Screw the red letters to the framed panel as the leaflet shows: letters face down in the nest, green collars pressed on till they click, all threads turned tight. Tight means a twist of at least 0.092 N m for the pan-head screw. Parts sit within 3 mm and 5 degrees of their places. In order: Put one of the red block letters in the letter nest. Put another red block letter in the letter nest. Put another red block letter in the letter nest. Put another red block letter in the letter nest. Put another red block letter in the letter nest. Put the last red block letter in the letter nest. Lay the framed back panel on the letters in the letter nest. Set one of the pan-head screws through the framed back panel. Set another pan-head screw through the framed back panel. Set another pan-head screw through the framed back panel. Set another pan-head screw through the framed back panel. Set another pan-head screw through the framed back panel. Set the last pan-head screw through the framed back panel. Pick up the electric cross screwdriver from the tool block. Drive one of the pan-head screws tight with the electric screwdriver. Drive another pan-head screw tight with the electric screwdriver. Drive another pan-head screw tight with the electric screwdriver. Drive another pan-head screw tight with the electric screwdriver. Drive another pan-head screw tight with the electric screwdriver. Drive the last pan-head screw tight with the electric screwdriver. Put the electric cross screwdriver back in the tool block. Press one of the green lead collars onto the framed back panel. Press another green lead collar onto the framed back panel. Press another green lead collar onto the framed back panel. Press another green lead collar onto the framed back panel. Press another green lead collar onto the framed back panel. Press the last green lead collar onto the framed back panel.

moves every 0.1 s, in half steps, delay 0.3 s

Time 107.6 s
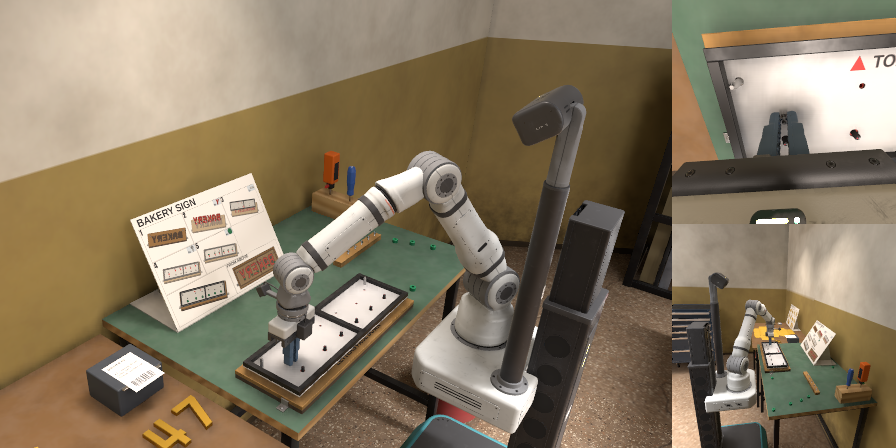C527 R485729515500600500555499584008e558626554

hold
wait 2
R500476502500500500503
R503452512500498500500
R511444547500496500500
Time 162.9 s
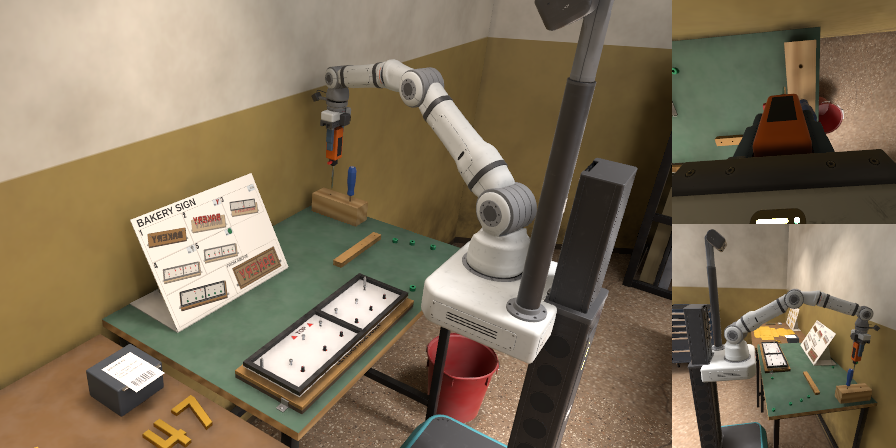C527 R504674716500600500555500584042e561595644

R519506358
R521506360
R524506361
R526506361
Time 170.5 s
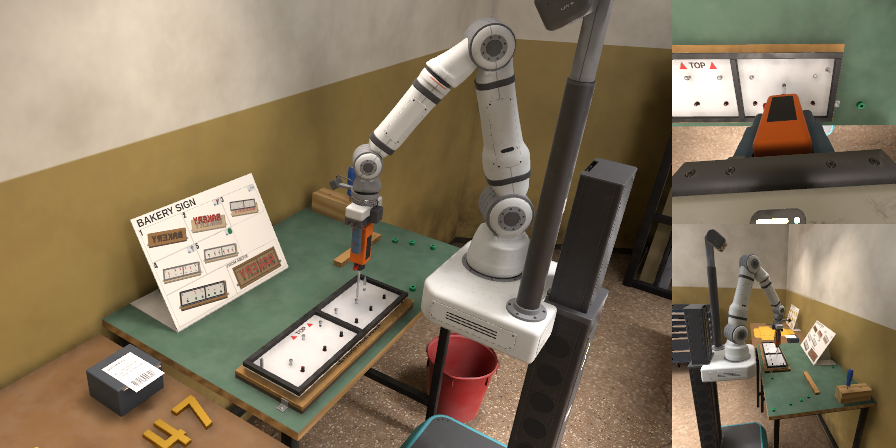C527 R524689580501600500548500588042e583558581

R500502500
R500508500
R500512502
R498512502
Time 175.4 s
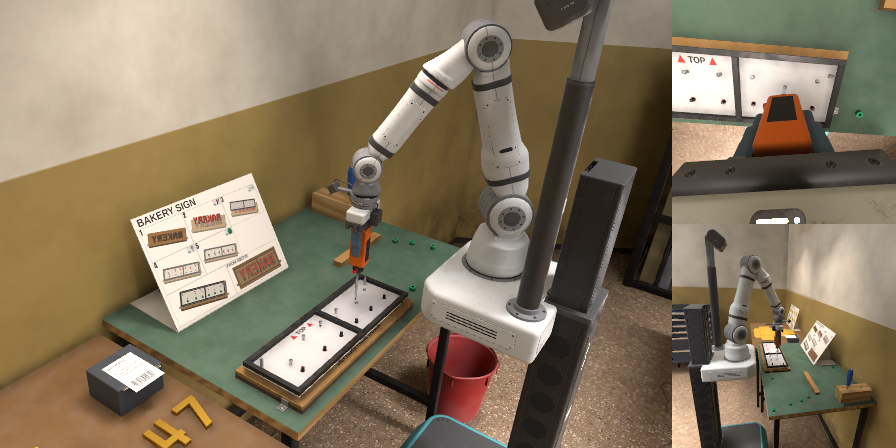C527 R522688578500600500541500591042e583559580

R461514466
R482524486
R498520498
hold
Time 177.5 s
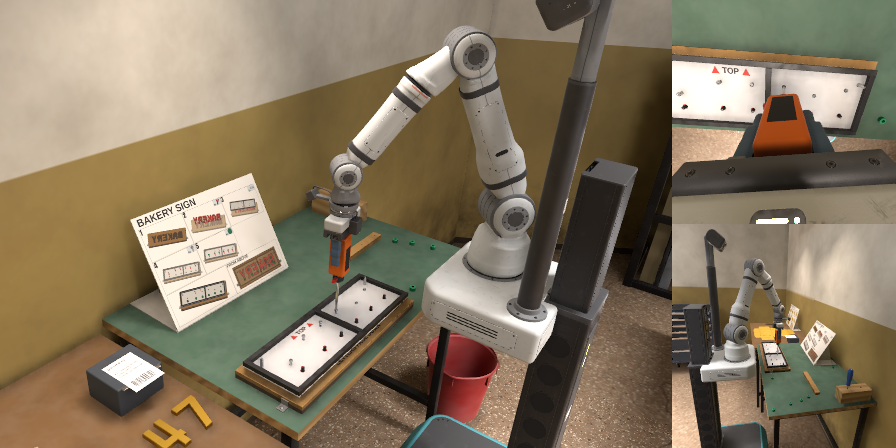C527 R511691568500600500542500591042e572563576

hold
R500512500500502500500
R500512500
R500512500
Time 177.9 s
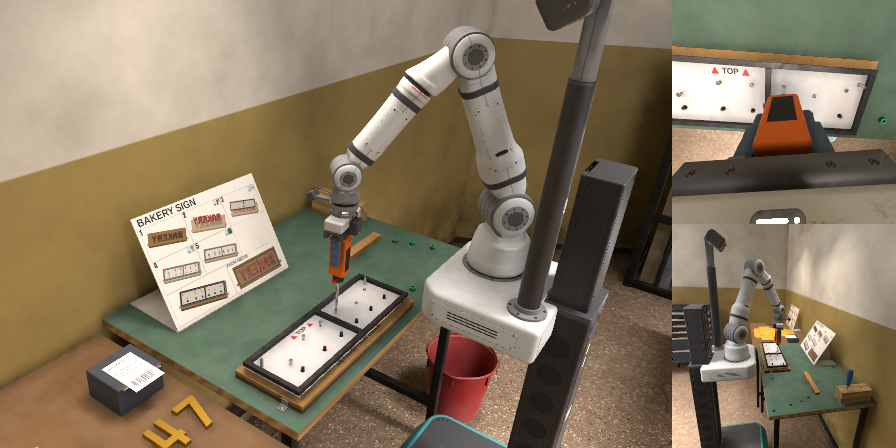C527 R511692568500600500542500591042e571563576

R500512500
R500512500
R500512500
R500512500500502500500
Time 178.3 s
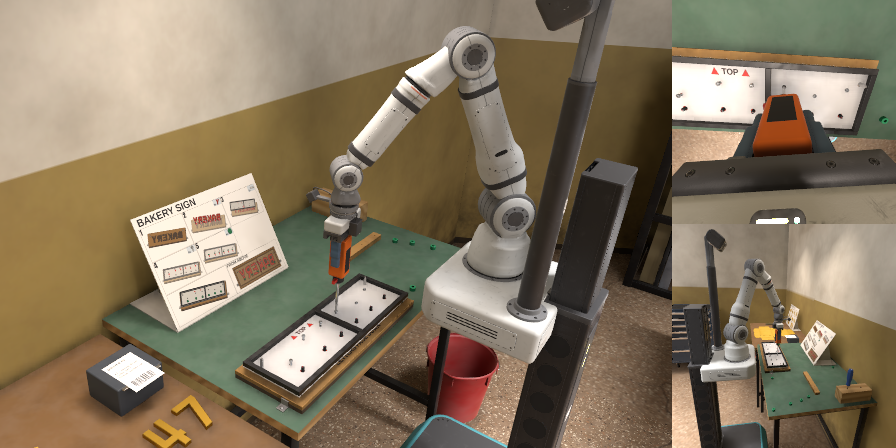C527 R511692568500600500542500591042e571563576

R500512502
R500512500
R500512500
R500512500
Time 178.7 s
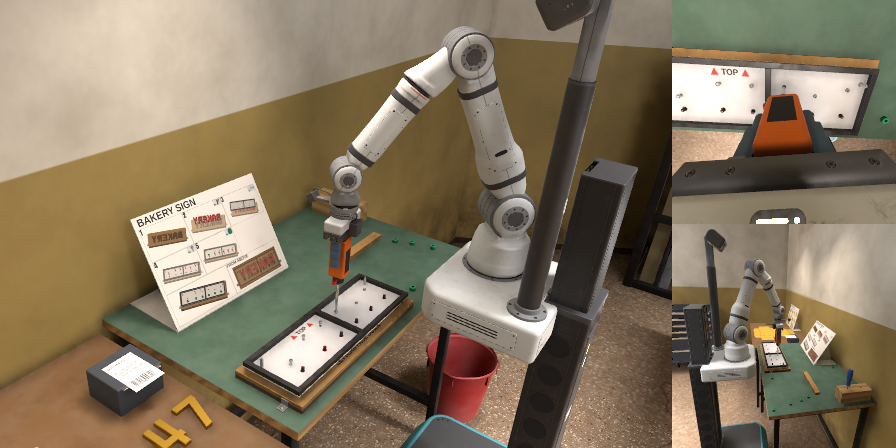C527 R511693568500600500543500590042e571563576

R500514500500502500500
hold
hold
R500512500
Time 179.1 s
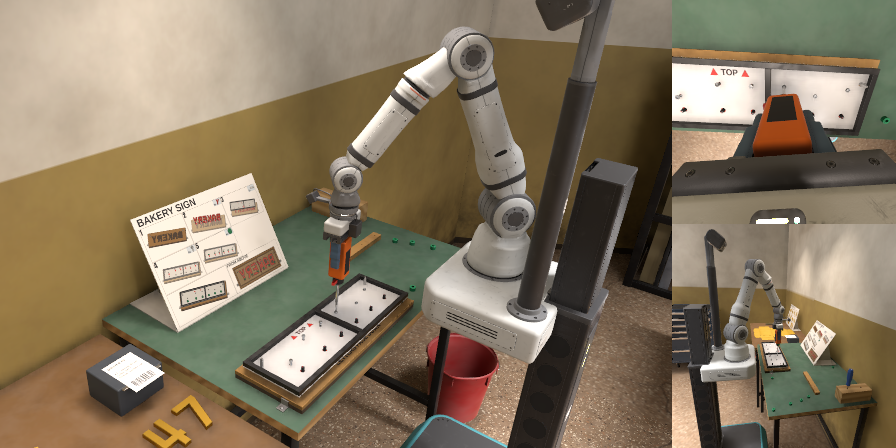C527 R511693568500600500544500590042e570563576

hold
R500512502
R500514500
R500514500500504500500
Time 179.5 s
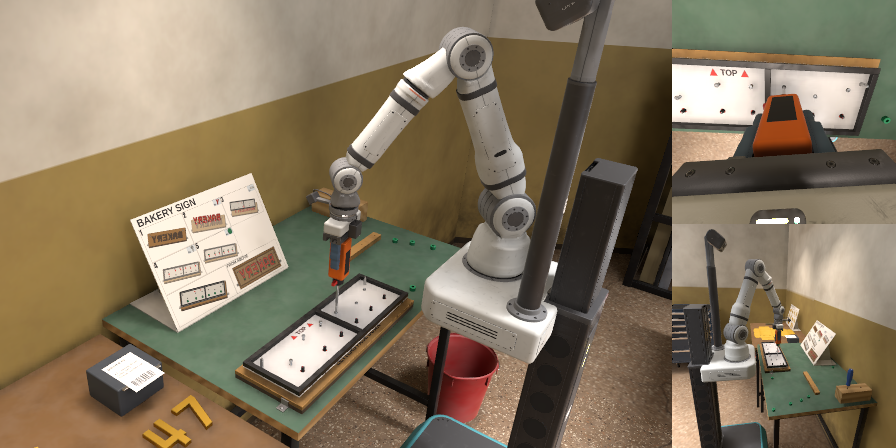C527 R511694568500600500543500590042e570563576

R498498500500500500500
hold
hold
hold
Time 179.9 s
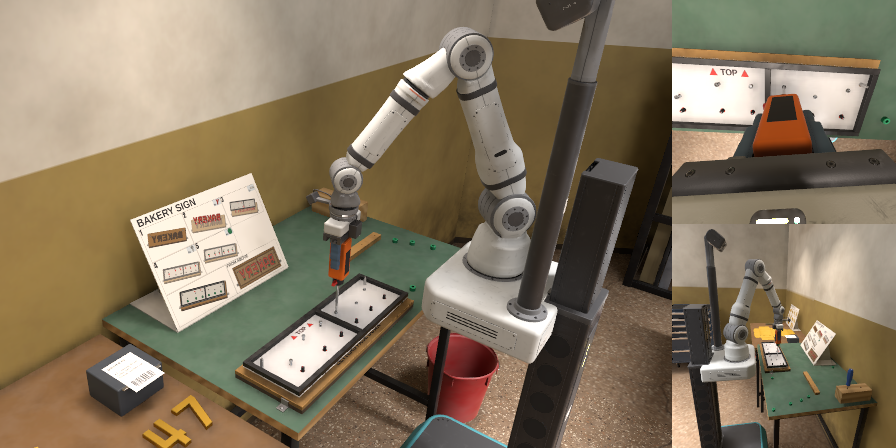C527 R510694568500600500542500591042e570563576

hold
R500498500500494500500
R500498500500484500500
hold
R500494500500494500500
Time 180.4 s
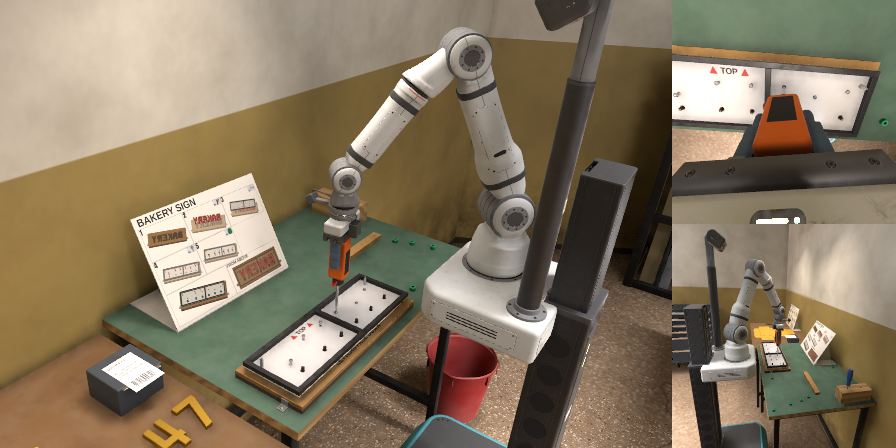C527 R510694568500600500541500591042e570563576

R500480498
R494462493
R481456470
R465462446500498500500
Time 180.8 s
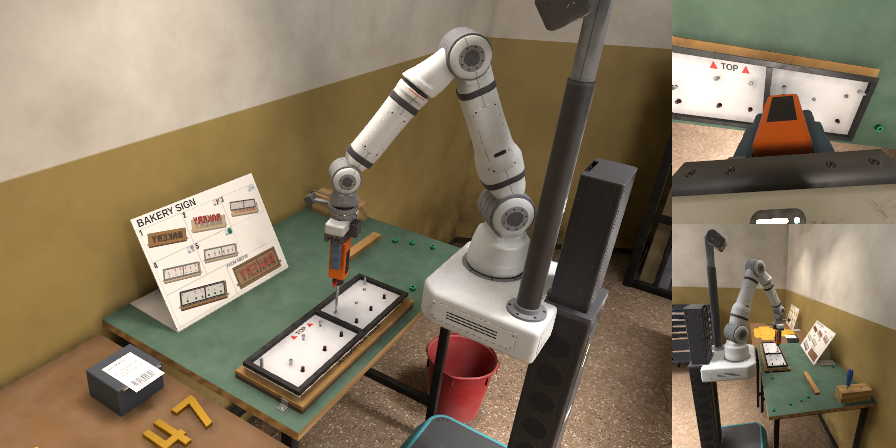C527 R510692568501600500534500594042e571563576

R456480432
R457496436498500500500
R472512459
R488522482
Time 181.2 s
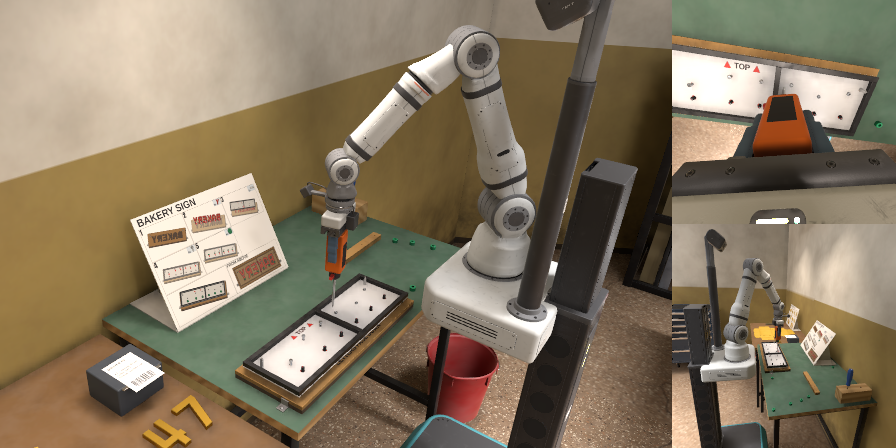C527 R506685560500600501533499594042e571563573

R499518496
hold
R500498500
hold
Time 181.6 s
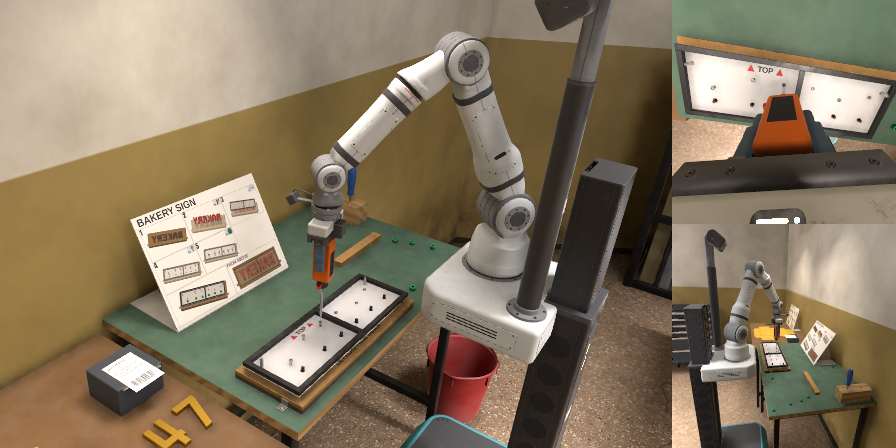C527 R501689553500600500534500594042e566566570

hold
R500502502
R502506502
R502512502
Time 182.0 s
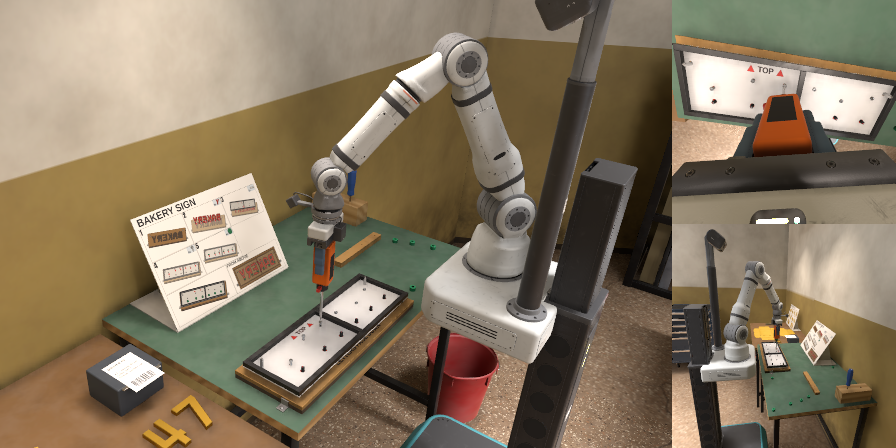C527 R501689553500600500534500594042e566566570

R502512500
R500512500
R500514500
R500516500500502500500
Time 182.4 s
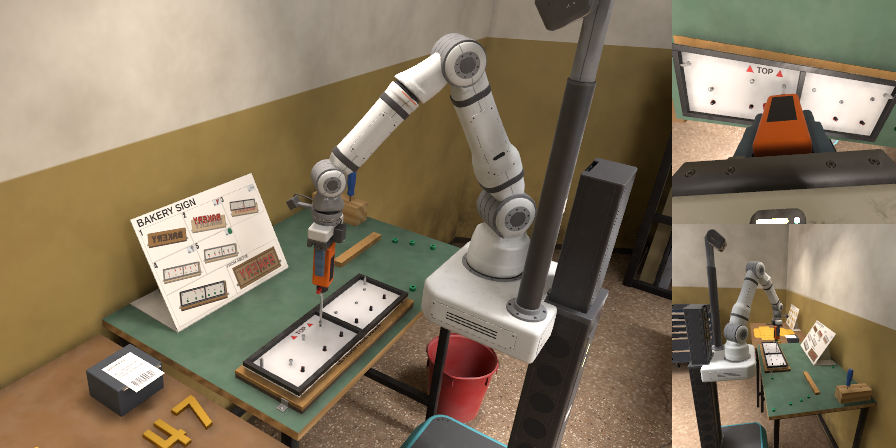C527 R501691553500600500534500594042e565566570

hold
hold
hold
hold
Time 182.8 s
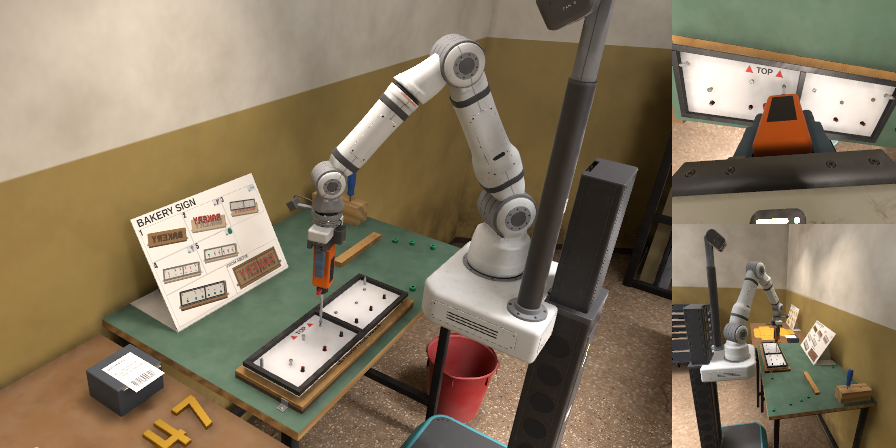C527 R501691553500600500534500594042e565566570

hold
R500514500500502500500
R500514500
hold
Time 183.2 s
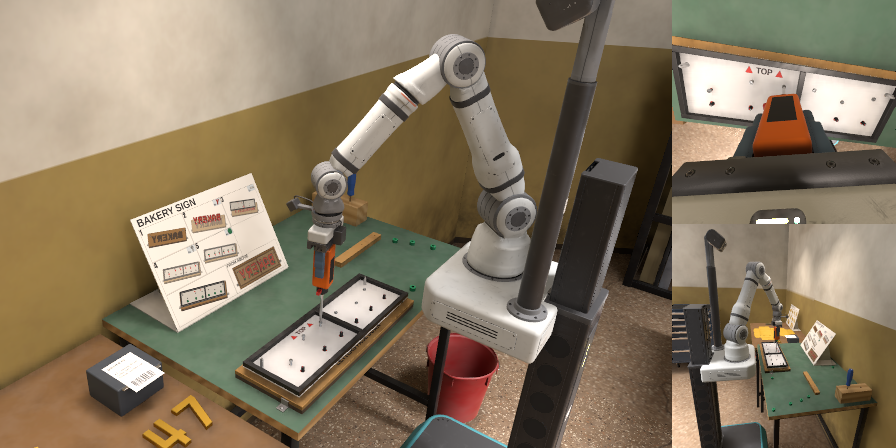C527 R501691553500600500534500594042e564566570

R500514500
R500514500
hold
R500514500500502500500
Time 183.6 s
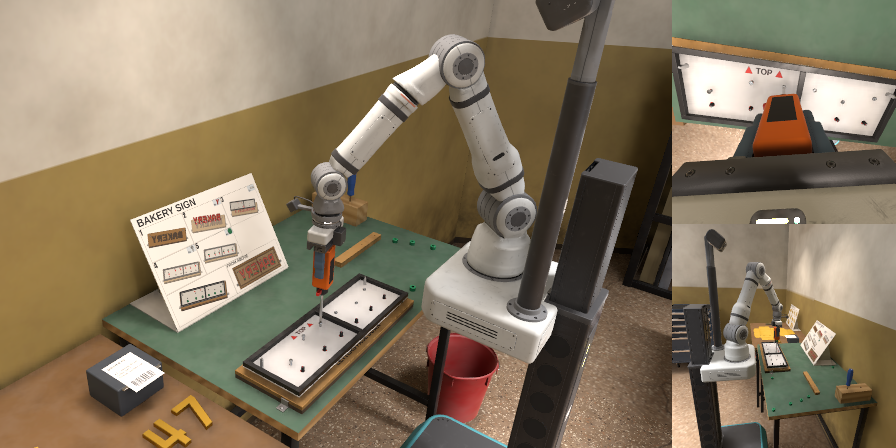C527 R501692553500600500535500594042e564567569

hold
R500514500
hold
R500514502
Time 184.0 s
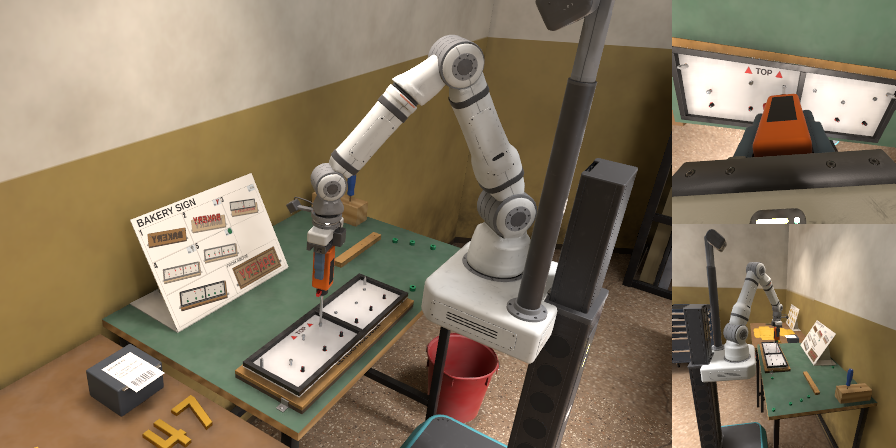C527 R501692553500600500536500593042e564567569

hold
R502514500500502500500
hold
hold
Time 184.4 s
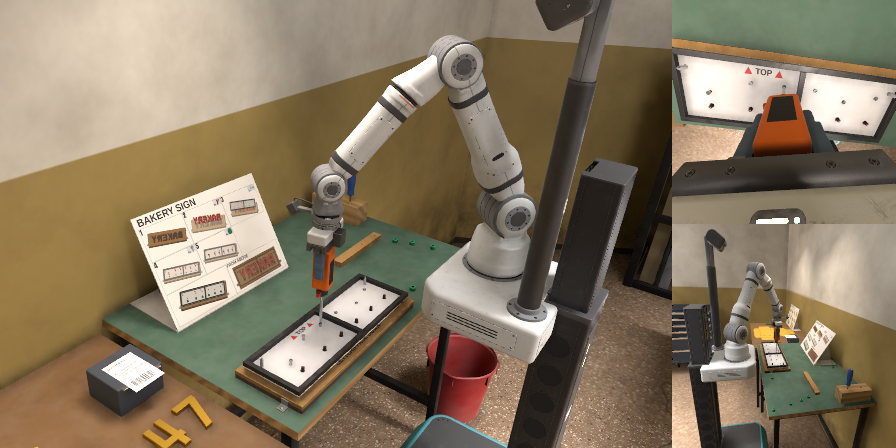C527 R501693553500600500536500593042e564567569

R500514500
hold
R500514500
R500514500500502500500
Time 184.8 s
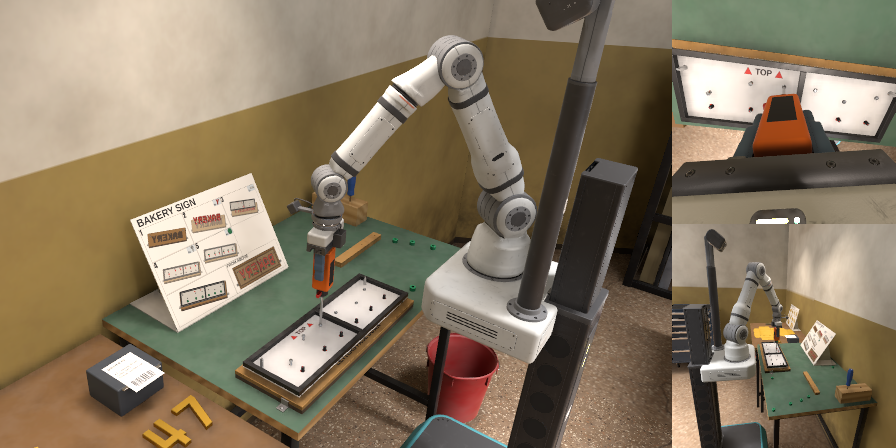C527 R501693553500600500537500593042e563567569

hold
R500514502
hold
hold
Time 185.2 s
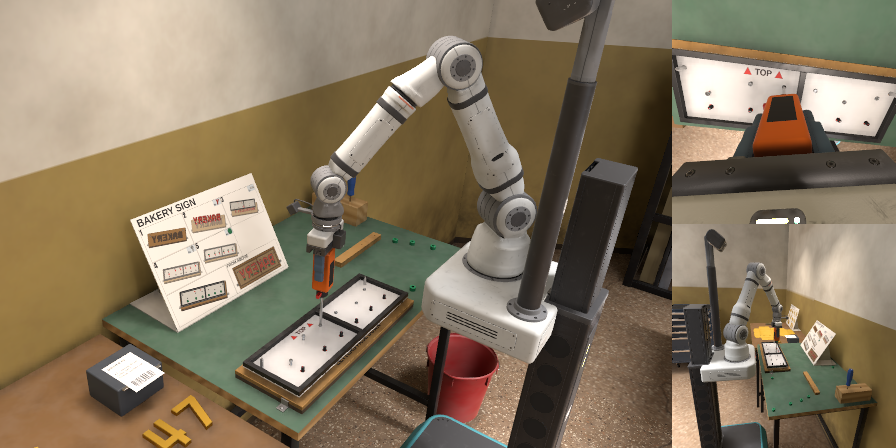C527 R501694553500600500537500593042e563567569

R498498500500500500500
hold
hold
hold
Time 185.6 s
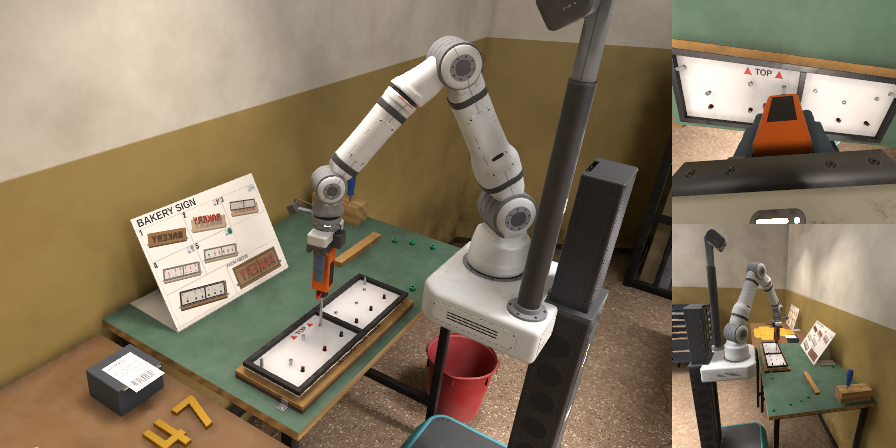C527 R501694553500600500536500593042e563567569

hold
R500498500500494500500
R500498500500482500500
R500498500500484500500
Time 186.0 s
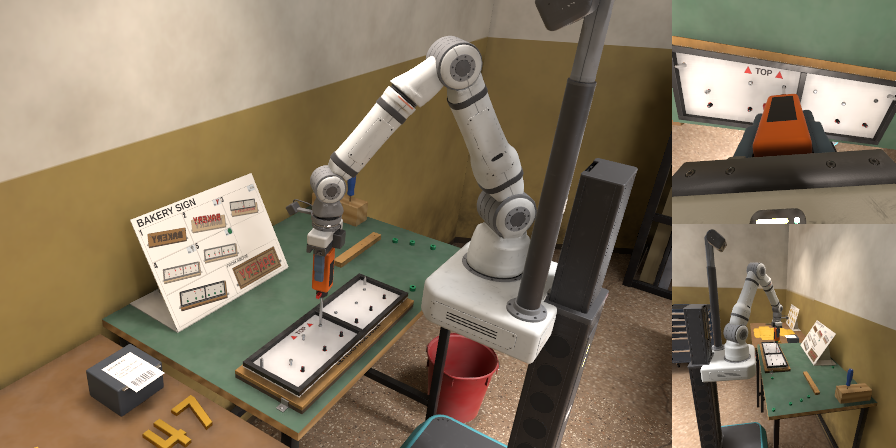C527 R501694553500600500534500594042e563567569

R500494500
R500480498500498500500
R494462493
R481456470
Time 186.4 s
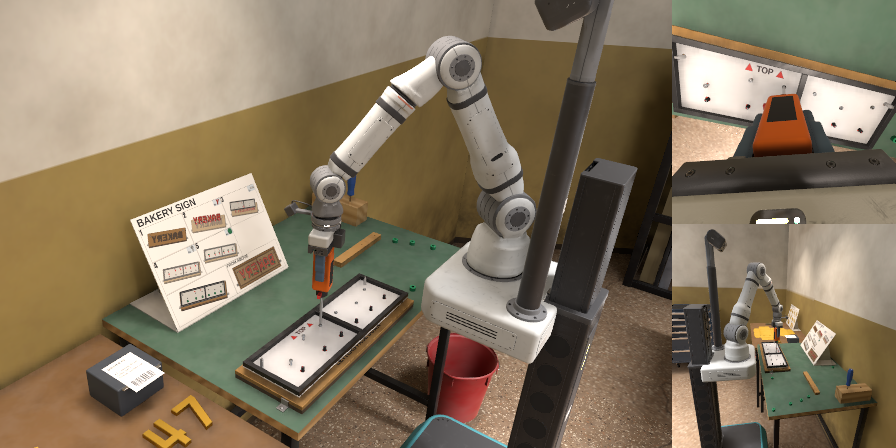C527 R501693553501600500526500597042e563567569

R465462446
R453480431
R456496434
R472512457
